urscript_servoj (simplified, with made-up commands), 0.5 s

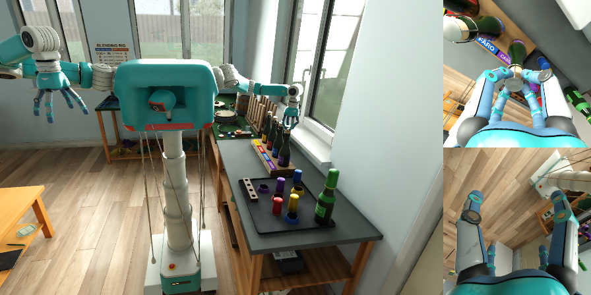R joints 82 81 -52 116 -68 105 148, 366 -317 548, 0 0 -100, 0 100 0, 126, tips 0 -73 123, 72 0 123, 0 72 123, -72 0 123. L joints -60 36 63 109 -110 98 42, -52 664 294, -1 -1 -100, 7 100 -1, 22, tips 0 17 123, 17 0 123, 0 -17 123, -17 0 123. Torso joints 585. Base. Camera 1176 82 793, -89 14 -44, 14 99 2
right: servoj([1.4358, 1.4168, -0.8999, 2.0316, -1.1855, 1.8357, 2.5887])
right: rq_move(0)
right: set_thumb([0.000, -0.073, 0.123])
right: set_index([0.072, 0.000, 0.123])
right: set_middle([0.000, 0.072, 0.123])
right: set_ring([-0.072, 0.000, 0.123])
left: servoj([-1.0466, 0.6345, 1.0941, 1.8957, -1.9177, 1.7038, 0.7362])
left: rq_move(211)
left: set_thumb([0.000, 0.017, 0.123])
left: set_index([0.017, 0.000, 0.123])
left: set_middle([0.000, -0.017, 0.123])
left: set_ring([-0.017, 0.000, 0.123])
set_torso([0.585])
set_base([0.000, 0.000, 0.0000])

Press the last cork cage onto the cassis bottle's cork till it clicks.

left: servoj([-1.0423, 0.6216, 1.0751, 1.8926, -1.9332, 1.6866, 0.7281])
left: rq_move(180)
left: set_thumb([0.000, 0.025, 0.123])
left: set_index([0.026, 0.000, 0.123])
left: set_middle([0.000, -0.025, 0.123])
left: set_ring([-0.025, 0.000, 0.123])
